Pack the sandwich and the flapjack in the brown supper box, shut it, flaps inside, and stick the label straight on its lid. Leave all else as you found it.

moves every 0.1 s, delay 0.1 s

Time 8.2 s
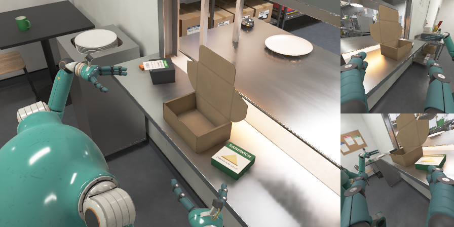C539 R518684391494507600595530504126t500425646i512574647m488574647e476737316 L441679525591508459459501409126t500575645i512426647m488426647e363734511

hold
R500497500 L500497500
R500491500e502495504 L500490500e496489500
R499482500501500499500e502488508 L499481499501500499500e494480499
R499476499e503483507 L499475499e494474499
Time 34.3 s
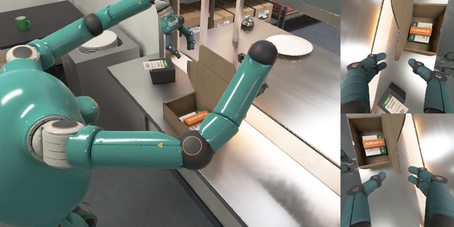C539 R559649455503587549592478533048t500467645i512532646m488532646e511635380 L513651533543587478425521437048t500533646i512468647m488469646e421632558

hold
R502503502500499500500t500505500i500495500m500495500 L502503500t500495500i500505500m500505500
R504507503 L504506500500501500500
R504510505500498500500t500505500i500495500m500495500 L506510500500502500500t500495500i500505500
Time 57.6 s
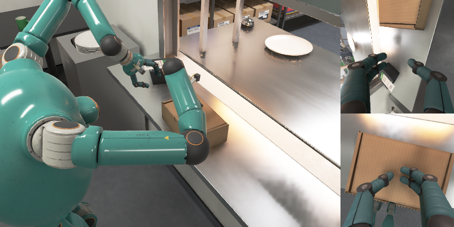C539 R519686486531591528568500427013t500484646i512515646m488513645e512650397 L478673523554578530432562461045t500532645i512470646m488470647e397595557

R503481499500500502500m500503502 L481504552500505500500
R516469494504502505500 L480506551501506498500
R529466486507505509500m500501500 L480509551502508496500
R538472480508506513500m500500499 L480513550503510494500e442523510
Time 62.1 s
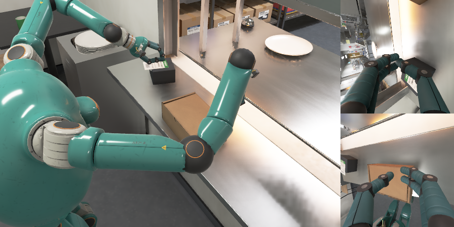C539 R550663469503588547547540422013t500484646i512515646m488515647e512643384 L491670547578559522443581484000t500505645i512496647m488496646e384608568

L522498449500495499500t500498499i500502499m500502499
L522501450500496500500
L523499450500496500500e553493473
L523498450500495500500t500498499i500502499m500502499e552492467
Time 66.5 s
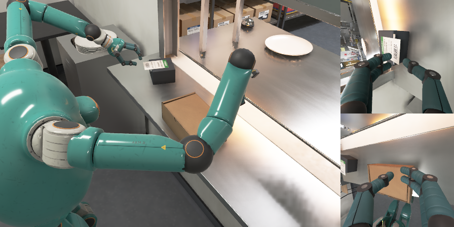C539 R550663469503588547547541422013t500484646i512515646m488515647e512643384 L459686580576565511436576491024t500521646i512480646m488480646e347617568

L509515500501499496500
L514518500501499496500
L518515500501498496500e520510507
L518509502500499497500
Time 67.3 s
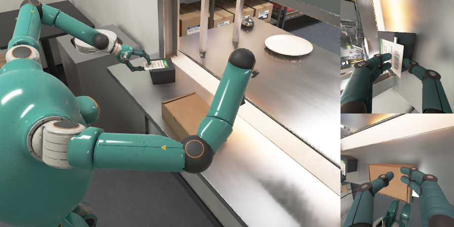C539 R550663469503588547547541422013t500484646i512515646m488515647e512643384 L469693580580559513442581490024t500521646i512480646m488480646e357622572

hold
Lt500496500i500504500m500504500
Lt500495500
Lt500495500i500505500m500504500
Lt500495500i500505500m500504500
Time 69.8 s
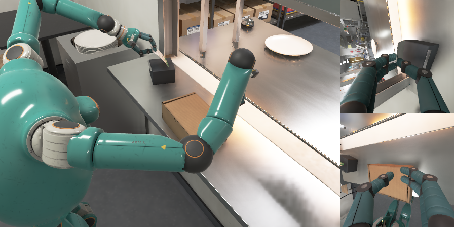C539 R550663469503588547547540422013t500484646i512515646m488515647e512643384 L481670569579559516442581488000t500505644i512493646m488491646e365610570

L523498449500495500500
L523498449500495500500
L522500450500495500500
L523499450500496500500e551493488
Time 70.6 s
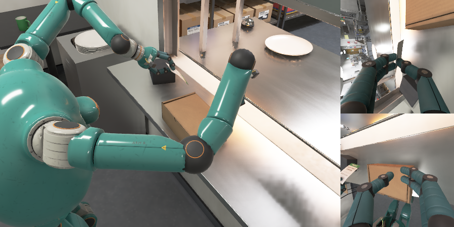C539 R550663469503588547547540422013t500484646i512515646m488515647e512643384 L501669525576559527445581480000t500505644i512493646m488491646e407605558

L522499450500495500500
L523498449500496500500
L523498450500496500500
L522499450500496500500
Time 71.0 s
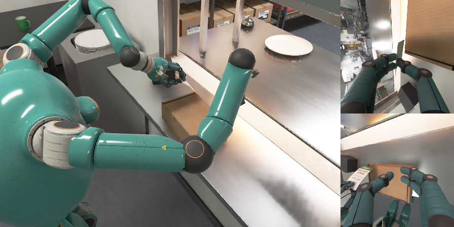C539 R550663469503588547547540422013t500484646i512515646m488515647e512643384 L510668503574559532446581476000t500505644i512493646m488491646e428605541

L521499452500496500500e533501453
L518499460500497500500e525501459
L513499471500498500500
L506501485500499500500
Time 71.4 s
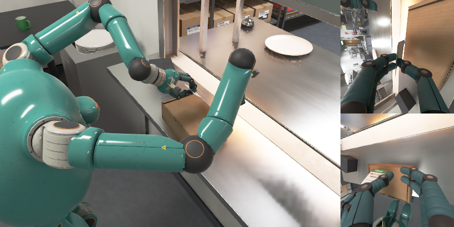C539 R550663469503588547547541422013t500484646i512515646m488515647e512643384 L518668485572559536447580474000t500505644i512493646m488491646e439606523

hold
hold
hold
hold
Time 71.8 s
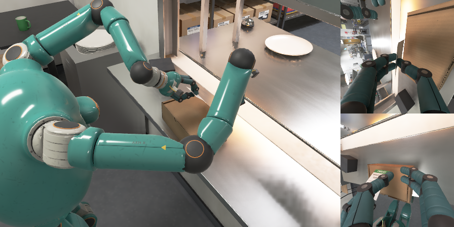C539 R550663469503588547547541422013t500484646i512515646m488515647e512643384 L518668484572559536447581474000t500505644i512493646m488491646e439606522

R495506506500501500500t500505500i500497501m500495500 L500508499
R489511514500502500500t500506500i500496501m500494500 L499517498
R483517521500503500500i500495500m500494499 L496521497
R479521526500503500500t500506500i500494500m500494500 L492519495
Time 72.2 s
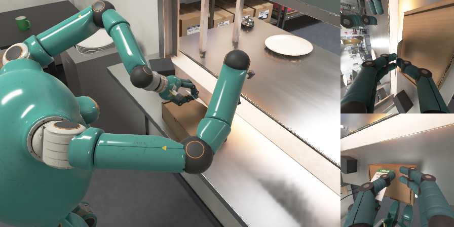C539 R545667474504588547545541420004t500489646i512511647m488510647e512646385 L517674483572559536447581474000t500505644i512493646m488491646e441609522

R477525528500503500500t500506500i500494500m500494500 L488518493
R477525528500503500500i500494500 L486518493
R477526526t500506498i500495498m500495498 L488517494
R479526522501501500500t500509496i500492497m500492497 L490515495
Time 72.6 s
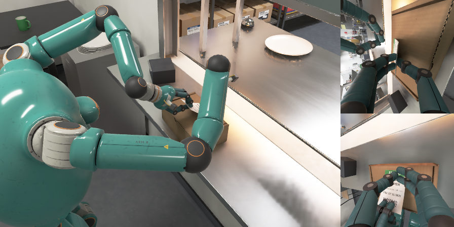C539 R536678487506588547542540419000t500494646i512505647m488505647e512652392 L512681480572559536447581474000t500505644i512493646m488491646e443612520

R485523515t500511495i500492496m500491496 L495508497
R492518508t500509496i500493497m500492497 L498502499
R497514503t500503499i500498499m500498499 L500500500500499500500
R499511501t500499500i500499500m500499500
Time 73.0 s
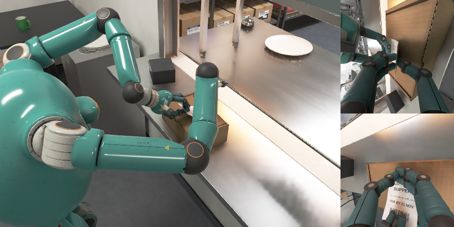C539 R531686491506588548541541419000t500496645i512504646m488502645e511656393 L510683480572559536448581473000t500505644i512492646m488492646e443613520

R500509500t500500499i500499500m500501501
Ri500499500m500502501
L500500500
Rt500504498i500499499m500503501
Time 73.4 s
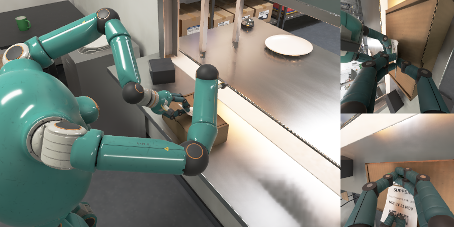C539 R532687491506588548541541419000t500494645i512504646m488500644e511656393 L510684479572559537448581473000t500505644i512492646m488492646e444614520

R499507501499500500500
Rt500503499m500503502
hold
Rm500503502 Lt500493497i500509496m500507497
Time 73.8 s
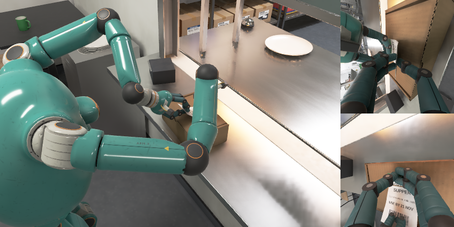C539 R532687491506588547541541419000t500494645i512504646m488500644e511656393 L510684479572559537448581473000t500505644i512492646m488492646e444614520

hold
Rt500502499m500504502 L501499501
hold
hold
Ri500499500
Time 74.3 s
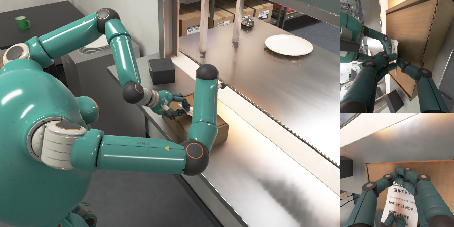C539 R532687491507588548541541419000t500494645i512503646m488500643e511656393 L510683479572559536448581473000t500505645i512493646m488492645e444613520

hold
Lt500497498i500504498m500504498
Lt500499500i500501500m500501500
Rt500501499m500505503 Lt500502500i500498500m500498500
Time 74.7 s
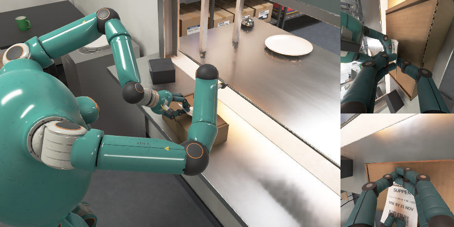C539 R532687491507588548541541419000t500494645i512503646m488500643e511656393 L510683479572559537448581473000t500506645i512492646m488492646e444613520

Lt500503500i500497500m500497500
Lt500504500i500496500m500496500
Lt500509500i500494500m500493500
Lt500510500i500494500m500495500
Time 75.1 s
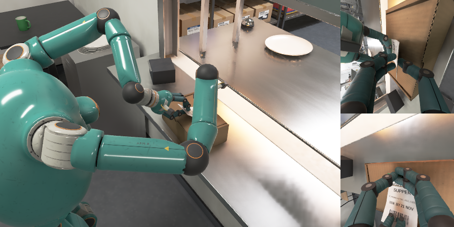C539 R532687491507588548541541419000t500493644i512503646m488500643e511656393 L510683479572559537448581473005t500511645i512488646m488488646e444613520

Lt500510500m500497500
Lt500507501m500499501
Rt500501499 Lm500499501
hold
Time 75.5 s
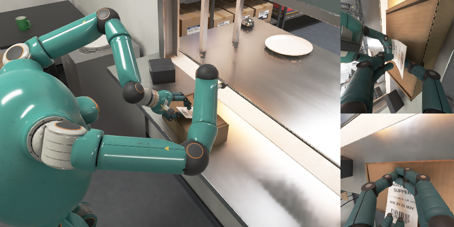C539 R532687491507588548541541419000t500493644i512503646m488500643e511656393 L510683480572559537448581473019t500521645i512484646m488484646e444613520

hold
Rm500506503 Lt500499500
hold
Lt500498500
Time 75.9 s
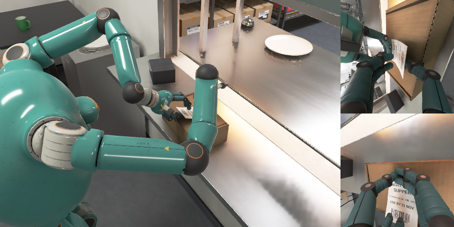C539 R532687491507588548541541419000t500493644i512503646m488500643e511656393 L510683479572559537448581473019t500520646i512484646m488484647e444613520

Lt500498500
Rt500501500 L499500500t500497500
L498500499
L496500498
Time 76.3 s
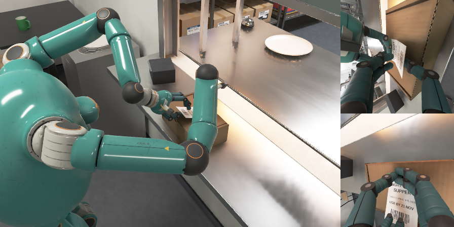C539 R532687491507588548541541419000t500493644i512503646m488500643e511656393 L510683479572559537448581473017t500518646i512484646m488484647e444613520

L495500497t500498499
Rt500501499 L496499497t500498499
Rm500507503
hold
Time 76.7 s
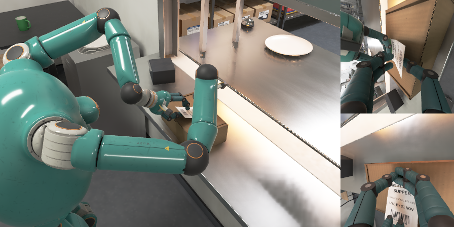C539 R531687491506588547541541419000t500492644i512503646m488500643e511656393 L509683479572559537448581473016t500517646i512484646m488484647e444613519

L498500498
Rt500501500
L496500497t500498499
L491499494
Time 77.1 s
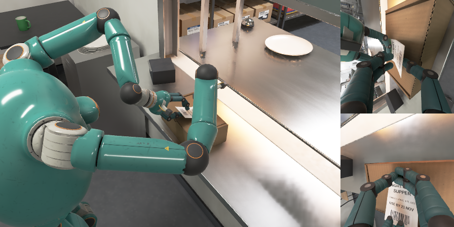C539 R531687491506588547541541419000t500492644i512503646m488500642e511657393 L508683479572559537448581473016t500517646i512484646m488484647e444613519

L487499492
Rt500500499m500508504 L485499492
L488499493t500499498
Lt500500499
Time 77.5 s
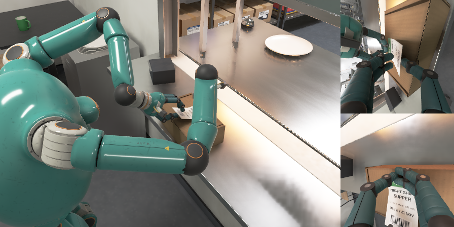C539 R531687492506588548541541419000t500492644i512503646m488499642e511657394 L503683476572559537448581473014t500516645i512484646m488484647e444612518

Rt500501500 L500501499t500501500
Lt500501501
Rt500501500
hold
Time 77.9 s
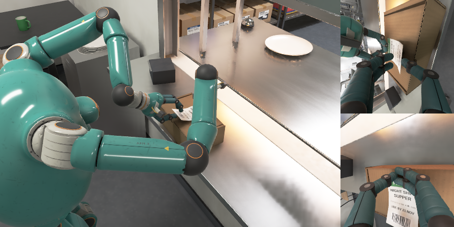C539 R531687492506588548541541419000t500492644i512503646m488499642e511657394 L503683476572559537448581473016t500517645i512484646m488484647e444612518

hold
L501502500
hold
hold
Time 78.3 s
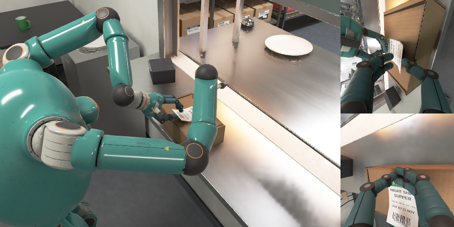C539 R531687492506588548541541419000t500492644i512503646m488499642e511657394 L503683476572559537448581473016t500517645i512484646m488484647e444612518

hold
Rm500509504 L498500500
L496500499
L496500498
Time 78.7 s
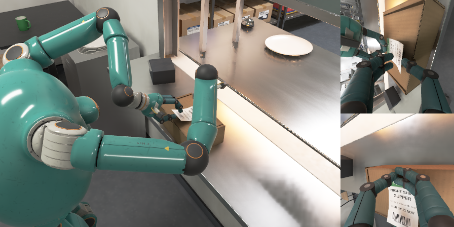C539 R531687492506588548541541419000t500492644i512503646m488499642e511657394 L502683475572559536448581473016t500517645i512484646m488484647e444612518

L497500498
hold
L500501500
L500501500
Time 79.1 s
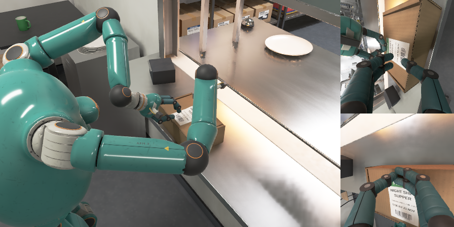C539 R531687492506588548541541419000t500492644i512503646m488499642e511657394 L501683475572559537448581473016t500517645i512484646m488484647e444612517

hold
R501504499t500500499 L499499500t500505500i500495500m500496500
R499497498t500500499 L492494503t500513500i500487500m500487500
R495489495t500501500 L484488508499500502500t500521500i500479500m500479500
R486488491t500500501 L477487520497500505500t500525500i500475500m500474500
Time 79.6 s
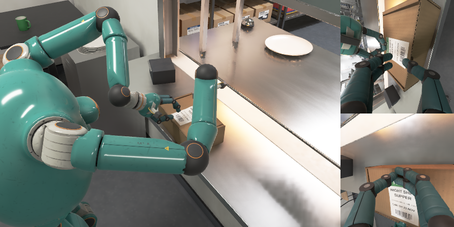C539 R530686491506588547541541418000t500492643i512503646m488504644e512656393 L498681476572559536447581473031t500525646i512477646m488477647e442609520

R476492487t500508497i500494497m500496498 L473488532496501508500t500527500i500473500m500472500
R472498485t500515492i500488494m500488495 L473491539495501510500t500525500i500472500m500472500
R471499484t500518490i500486493m500485493e498505485 L475490541494500511500t500527500i500474500m500477500
R471501483t500510495i500492496m500492497 L477489542495500510500t500523499i500482500m500482500
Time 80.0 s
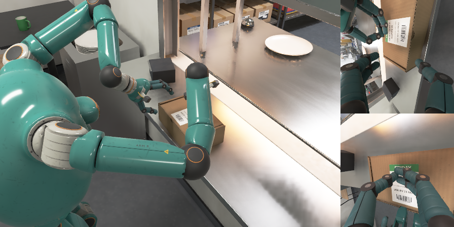C539 R520683485507588547541541419000t500496642i512501645m488503644e511656386 L487676490564570532438572469095t500556646i512444647m488444647e428604540

R472502484t500502499i500497499m500498500 L478487542495500509500t500515499i500488500m500488500
R478507488t500496502i500502501m500503502 L481485542496500508500i500492499m500491499e451492534
R486512493 L483483543496500508500e449493529
R492514496499501501500 L485482543496500507500e450496524
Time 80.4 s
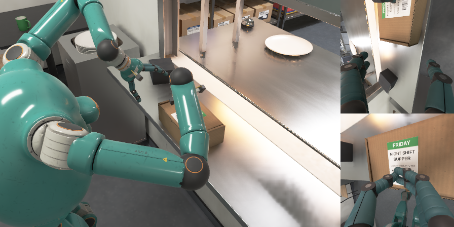C539 R509685480507588547541541419000t500494643i512502646m488504645e510658381 L478670509555579527429561465126t500575645i512427647m488428647e406600556

R497513499i500501500 L486482541497500506500i500499500
R505509503500500500500 L488487533498500505500
R511507506 L492491524498499504500
R516505509 L497496513
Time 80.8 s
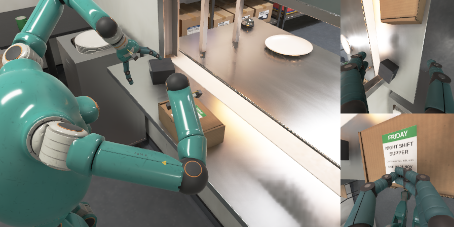C539 R509688479507588547541541418000t500492644i512503646m488500643e510659381 L472663525548585523424553462126t500576645i512426646m488426647e390601563

R518505509i500499500 L501499505500500501500
R518505509
R518504508
R518504509
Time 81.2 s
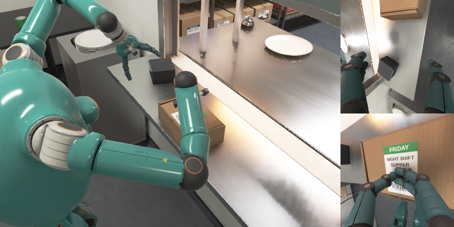C539 R516688483506588547541541418000t500491644i512502646m488499642e510659384 L471663527546586522423551462126t500576645i512426646m488426647e389601563

R518504509
R518504509
R518504508
R517504508
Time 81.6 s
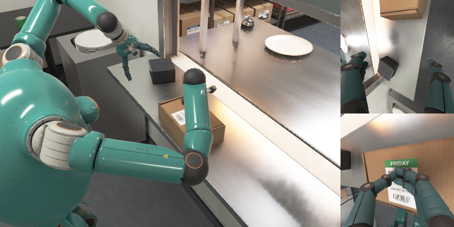C539 R523687486506588547541541418000t500491644i512502646m488499642e511658388 L471663527546586523423551462126t500576645i512426646m488426647e389601563

R515505508
R510505505
R505505502
Rm500507504
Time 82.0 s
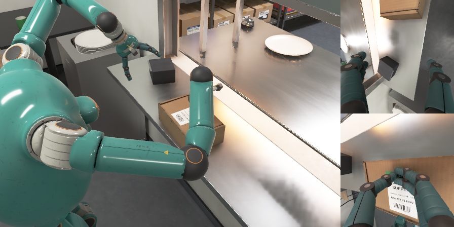C539 R527687489506588547541541418000t500491644i512502646m488498642e511658390 L471663527546586523423551462126t500576645i512426646m488426647e389601563

L501500500
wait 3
L501499501
Rt500501499
hold
L501501500
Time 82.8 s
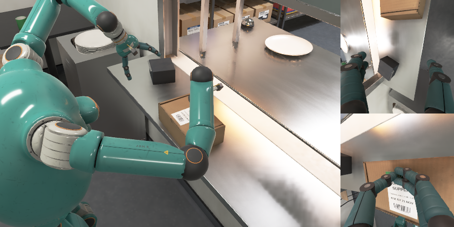C539 R527687489507588547541541418000t500491644i512502646m488498642e511658390 L472662527546586523423551462126t500576645i512426646m488426647e389601563

hold
R502498499t500495502i500506502m500514506
R502486496t500469508i500529507m500537511
R502477485499499498500t500440505i500556505m500562508
R504475468497498494500t500438498i500561499m500564501
R505479456496497491500t500459492i500545494m500549494
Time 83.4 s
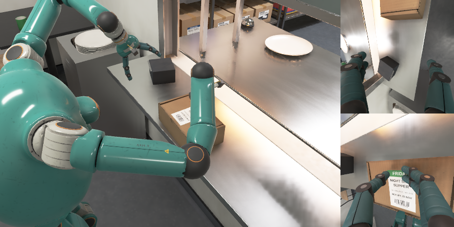C539 R528680484509588546542539418072t500450653i512539654m488540654e512653385 L472662527546586523423551462126t500576645i512426646m488426647e389601563

R506483451495496490500i500525494m500527492
R506486449494496490500t500496498m500509496
R506486450494496490500
R506486450495496490500m500499500
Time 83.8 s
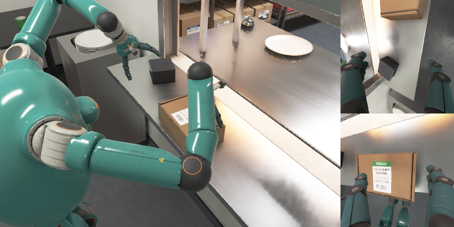C539 R530673462520589540552525418126t500423645i512573647m488576647e508645367 L472662527546586522423551462126t500576645i512426646m488426647e389601563

R506486450495496490500t500501500m500499500
R506486450494496490500m500499500
R506486450494496490500t500501500
R506488456495497492500
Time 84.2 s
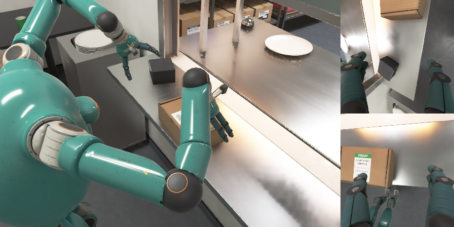C539 R533666439532588534559509420126t500424646i512574647m488575647e498636347 L472662527546586522423551462126t500576645i512426646m488426647e389601563

R504490466497498494500
R503494478498498496500t500501500m500499500
R502498491499499498500
hold
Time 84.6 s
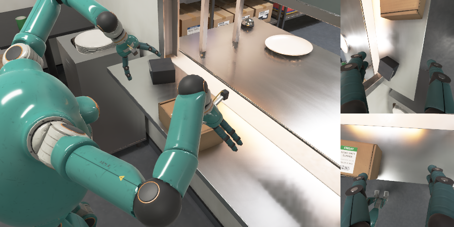C539 R535662426539587531562500422126t500425646i512574647m488574647e490629338 L472662527546586522423551462126t500576645i512426646m488426647e389601563

hold
hold
hold
hold
